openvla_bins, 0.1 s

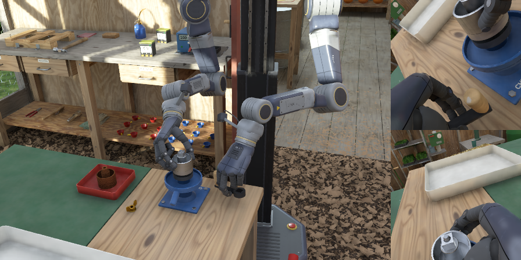R -40 87 1106, 50 84 -22, -78 33 -54, 51, tips 14 11 124, 23 76 125, 6 78 125, -10 43 56, -22 42 51. L 97 168 1121, 5 88 47, 64 -39 66, 11, tips 15 -32 124, 23 -58 126, 6 -58 125, -10 -43 56, -22 -42 51. Base. Camera 723, -5 -88 -47

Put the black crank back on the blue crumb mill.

128 128 128 128 128 128 96 128 128 128 128 128 128 128 128 128 128 128 128 128 128 128 128 128 128 128 128 128 0 128 128 128 128 128 128 128 128 128 128 128 128 128 128 128 128 128 128
